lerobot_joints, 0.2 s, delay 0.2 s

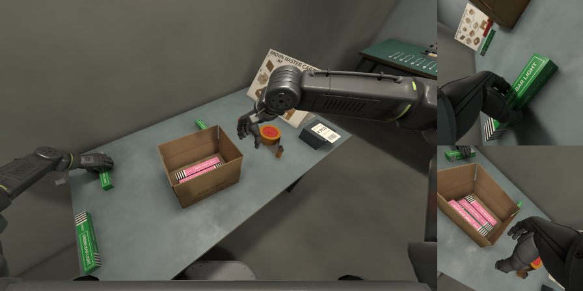R joints 102 43 -99 115 84 -68 42, 467 -95 268, -23 -12 -96, 81 52 -26, 56, tips 13 5 105, 18 73 106, 3 74 106, -11 74 102, -23 75 92. L joints 49 62 -73 46 134 -53 -110, 511 510 23, 20 13 -97, -46 89 2, 38, tips 13 -13 105, 18 -64 105, 3 -64 105, -10 -65 102, -23 -65 92. Torso joints 738. Base. Head 0 50. Camera 131 1 644, 64 0 -77, 0 -100 0
{"right_j1.pos": 101.6, "right_j2.pos": 43.3, "right_j3.pos": -98.9, "right_j4.pos": 114.8, "right_j5.pos": 83.7, "right_j6.pos": -68.0, "right_j7.pos": 41.5, "right_grip.pos": 69, "right_thumb_x.pos": 12.5, "right_thumb_y.pos": 5.1, "right_thumb_z.pos": 104.7, "right_index_x.pos": 18.1, "right_index_y.pos": 73.4, "right_index_z.pos": 105.9, "right_middle_x.pos": 3.5, "right_middle_y.pos": 73.6, "right_middle_z.pos": 105.7, "right_ring_x.pos": -10.6, "right_ring_y.pos": 73.7, "right_ring_z.pos": 102.4, "right_little_x.pos": -22.9, "right_little_y.pos": 75.5, "right_little_z.pos": 91.5, "left_j1.pos": 48.8, "left_j2.pos": 62.0, "left_j3.pos": -72.8, "left_j4.pos": 46.4, "left_j5.pos": 134.0, "left_j6.pos": -52.6, "left_j7.pos": -110.2, "left_grip.pos": 47, "left_thumb_x.pos": 12.9, "left_thumb_y.pos": -13.1, "left_thumb_z.pos": 104.6, "left_index_x.pos": 17.8, "left_index_y.pos": -63.9, "left_index_z.pos": 105.3, "left_middle_x.pos": 3.4, "left_middle_y.pos": -64.0, "left_middle_z.pos": 105.1, "left_ring_x.pos": -10.5, "left_ring_y.pos": -64.5, "left_ring_z.pos": 102.0, "left_little_x.pos": -23.4, "left_little_y.pos": -65.4, "left_little_z.pos": 91.8, "t1.pos": 738.3, "forward.pos": 0.0, "left.pos": 0.0, "turn_left.pos": 0.0, "pan.pos": -0.1, "tilt.pos": 49.9}

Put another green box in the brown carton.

{"right_j1.pos": 101.6, "right_j2.pos": 43.3, "right_j3.pos": -98.9, "right_j4.pos": 114.8, "right_j5.pos": 83.7, "right_j6.pos": -68.0, "right_j7.pos": 41.5, "right_grip.pos": 70, "right_thumb_x.pos": 12.6, "right_thumb_y.pos": 4.4, "right_thumb_z.pos": 103.9, "right_index_x.pos": 18.1, "right_index_y.pos": 73.5, "right_index_z.pos": 105.9, "right_middle_x.pos": 3.5, "right_middle_y.pos": 73.7, "right_middle_z.pos": 105.7, "right_ring_x.pos": -10.6, "right_ring_y.pos": 73.9, "right_ring_z.pos": 102.4, "right_little_x.pos": -22.6, "right_little_y.pos": 75.7, "right_little_z.pos": 91.6, "left_j1.pos": 48.8, "left_j2.pos": 62.0, "left_j3.pos": -72.8, "left_j4.pos": 46.4, "left_j5.pos": 134.0, "left_j6.pos": -52.6, "left_j7.pos": -110.2, "left_grip.pos": 33, "left_thumb_x.pos": 12.4, "left_thumb_y.pos": -17.3, "left_thumb_z.pos": 104.6, "left_index_x.pos": 17.8, "left_index_y.pos": -57.3, "left_index_z.pos": 105.3, "left_middle_x.pos": 3.4, "left_middle_y.pos": -55.9, "left_middle_z.pos": 105.1, "left_ring_x.pos": -10.4, "left_ring_y.pos": -56.4, "left_ring_z.pos": 102.0, "left_little_x.pos": -23.4, "left_little_y.pos": -57.6, "left_little_z.pos": 91.8, "t1.pos": 738.3, "forward.pos": 0.0, "left.pos": -0.1, "turn_left.pos": 0.0, "pan.pos": -0.1, "tilt.pos": 49.9}
